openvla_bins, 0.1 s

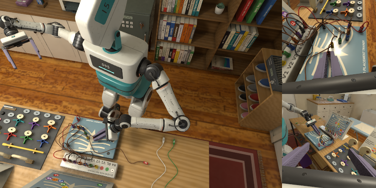R -647 -184 1038, 49 87 -2, -83 46 -31, 128. L -273 265 1101, -73 46 50, -16 -83 53, 11. Base. Camera 1145, 2 -53 -84

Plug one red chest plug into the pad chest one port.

128 128 128 128 128 128 255 128 130 131 128 128 128 0 128 128 128
